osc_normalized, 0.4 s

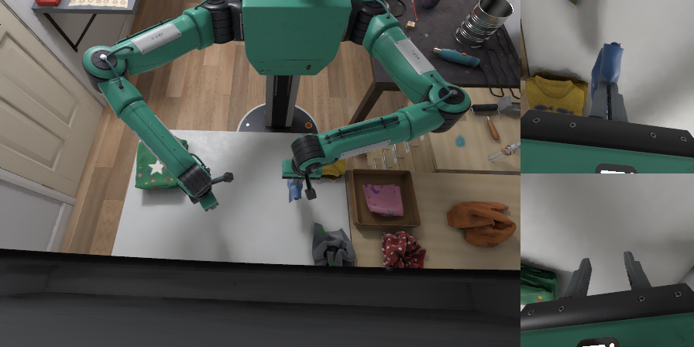R 628 -280 116, 0 -1 -100, 84 54 -1, 47. L 577 21 193, -1 0 -100, -2 -100 0, 3. Base. Camera 865 -86 970, -37 -2 -93, -2 100 -1

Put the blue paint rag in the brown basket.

[0.014, 0.196, 0.036, 0.003, 0.002, 0.157, 0.14, 0.001, 0.238, 0.025, -0.004, -0.033, 0.000, 0.97, 0.000, 0.000, 0.000]
